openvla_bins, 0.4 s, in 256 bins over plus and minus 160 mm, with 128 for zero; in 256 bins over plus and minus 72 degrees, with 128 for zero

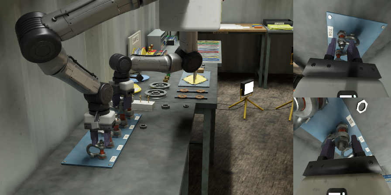R -102 28 1523, 2 95 31, 80 17 -57, 49. L -156 148 1260, 2 95 31, -98 -5 20, 33. Base. Camera 597, -2 -95 -31

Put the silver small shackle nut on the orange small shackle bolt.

128 107 121 127 91 116 132 127 113 121 127 86 115 89 128 128 128
